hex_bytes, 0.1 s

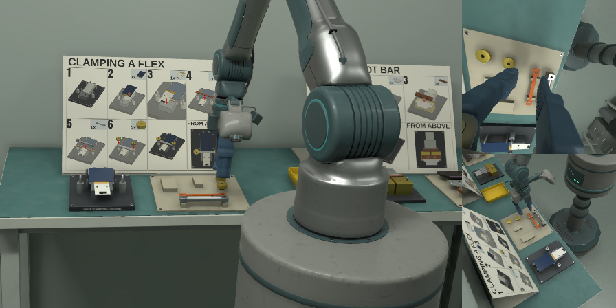R 28 654 1651, -1 99 -14, 12 -14 -98, 38. Camera 727, 2 34 94, 100 -7 0

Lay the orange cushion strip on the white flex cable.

81D7FC8607DD8057ED945
